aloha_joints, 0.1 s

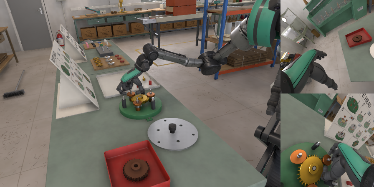R joints 3 41 29 101 24 -82 26, 431 -582 47, -5 0 -100, 73 -68 -4, 27, tips 16 18 107, 16 76 108, 6 44 72, -10 41 63, -22 39 57. L joints 105 29 -78 115 65 -97 82, 461 1 264, 0 0 -100, -100 0 0, 96, tips 15 12 123, 21 -106 124, 4 -106 125, -13 -107 122, -28 -104 102. Torso joints 234. Camera 891 87 468, -54 -71 -46, -77 63 -6
[1.831, 0.500, -1.369, 2.006, 1.131, -1.702, 1.430, 1.00, 0.015, 0.012, 0.123, 0.021, -0.106, 0.124, 0.004, -0.106, 0.125, -0.013, -0.107, 0.122, -0.028, -0.104, 0.102, 0.058, 0.723, 0.500, 1.760, 0.422, -1.436, 0.446, 0.29, 0.016, 0.018, 0.107, 0.016, 0.076, 0.108, 0.006, 0.044, 0.072, -0.010, 0.041, 0.063, -0.022, 0.039, 0.057, 0.234]

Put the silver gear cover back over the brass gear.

[1.831, 0.500, -1.368, 2.007, 1.131, -1.702, 1.430, 1.00, 0.015, 0.012, 0.123, 0.021, -0.106, 0.124, 0.004, -0.106, 0.125, -0.013, -0.107, 0.122, -0.028, -0.104, 0.102, 0.071, 0.738, 0.509, 1.774, 0.434, -1.469, 0.444, 0.31, 0.016, 0.016, 0.107, 0.016, 0.078, 0.108, 0.006, 0.044, 0.073, -0.010, 0.041, 0.064, -0.022, 0.039, 0.059, 0.234]
